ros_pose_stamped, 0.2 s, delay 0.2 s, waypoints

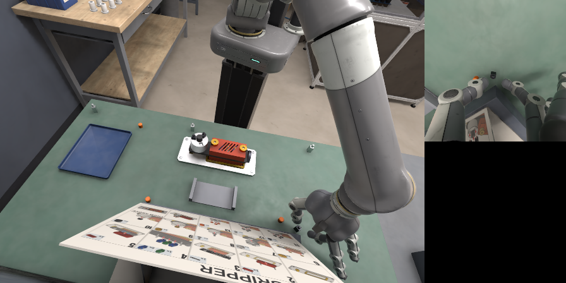R 537 441 61, 0 0 -100, 38 93 0, 27, tips 0 -26 176, 30 125 157, 0 24 178, -30 123 159. Base. Camera 817 231 641, -56 -22 -80, -47 88 9
pose: {position: {x: 0.5375, y: 0.4407, z: 0.0605}, orientation: {x: 0.193, y: 0.981, z: 0.001, w: 0.001}}
gripper: {position: 0.0268}
thumb: {thumb_x: 0.0000, thumb_y: -0.0260, thumb_z: 0.1760}
index: {index_x: 0.0303, index_y: 0.1246, index_z: 0.1568}
middle: {middle_x: 0.0000, middle_y: 0.0241, middle_z: 0.1781}
ring: {ring_x: -0.0303, ring_y: 0.1230, ring_z: 0.1586}
base: {forward: 0.0000, left: 0.0000, turn_left: 0.000}

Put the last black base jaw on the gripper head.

pose: {position: {x: 0.5352, y: 0.4344, z: 0.0398}, orientation: {x: 0.227, y: 0.974, z: 0.001, w: 0.001}}
gripper: {position: 0.0266}
thumb: {thumb_x: 0.0000, thumb_y: -0.0259, thumb_z: 0.1760}
index: {index_x: 0.0303, index_y: 0.1243, index_z: 0.1565}
middle: {middle_x: 0.0000, middle_y: 0.0239, middle_z: 0.1782}
ring: {ring_x: -0.0303, ring_y: 0.1254, ring_z: 0.1562}
base: {forward: -0.0002, left: 0.0000, turn_left: -0.001}
